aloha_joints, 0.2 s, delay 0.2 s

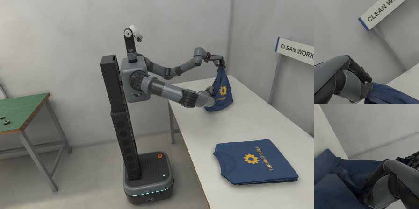R joints 65 54 -91 89 -74 -18 125, 633 1 919, 70 22 -68, 24 82 52, 0, tips 16 35 125, 24 49 124, 6 48 125, -13 48 121. L joints 49 20 -31 97 1 -82 47, 705 68 1114, 40 2 -91, -91 -5 -40, 0, tips 21 -49 120, 25 -70 129, 6 -54 126, -13 -47 121. Torso joints 662. Base. Camera 78 -1249 1655, 7 86 -51, 98 -14 -11
[0.862, 0.349, -0.548, 1.690, 0.020, -1.436, 0.829, 0.00, 0.021, -0.049, 0.120, 0.025, -0.070, 0.129, 0.006, -0.054, 0.126, -0.013, -0.047, 0.121, 1.133, 0.939, -1.596, 1.561, -1.294, -0.319, 2.187, 0.00, 0.016, 0.035, 0.125, 0.024, 0.049, 0.124, 0.006, 0.048, 0.125, -0.013, 0.048, 0.121, 0.662, 0.000, 0.000, 0.000]

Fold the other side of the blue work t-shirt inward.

[0.863, 0.332, -0.568, 1.640, 0.009, -1.382, 0.837, 0.00, 0.020, -0.058, 0.116, 0.025, -0.073, 0.128, 0.006, -0.046, 0.122, -0.012, -0.047, 0.121, 1.114, 1.064, -1.611, 1.654, -1.052, -0.343, 2.109, 0.00, 0.019, 0.058, 0.116, 0.023, 0.038, 0.120, 0.006, 0.042, 0.122, -0.013, 0.049, 0.121, 0.662, 0.000, 0.000, 0.000]
